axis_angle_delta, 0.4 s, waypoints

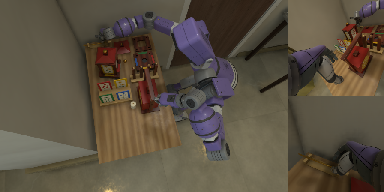R 659 -481 827, 31 0 -95, -2 -100 0, 24, tips 15 27 124, 24 66 125, 6 66 125, -10 40 66. L 357 200 1100, 0 -1 -100, -87 49 -1, 60, tips 15 -9 124, 24 -84 126, 7 -84 125, -10 -40 66. Base. Camera 552 455 1997, -9 -33 -94, -98 21 3

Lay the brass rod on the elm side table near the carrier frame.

right position: 1.2 0.0 -3.6; rotation: -0.87 0.15 0.47 0.1; gripper: 2.4; thumb: 0.0 0.0 0.0; middle: 0.0 0.0 0.0; ring: 0.0 0.0 -0.1
left position: 0.0 0.0 0.0; rotation: -0.43 -0.90 -0.08 0.1; gripper: 6.0; thumb: 0.0 0.0 0.0; index: 0.0 0.0 0.0; middle: 0.0 0.0 0.0; ring: 0.0 0.0 -0.1
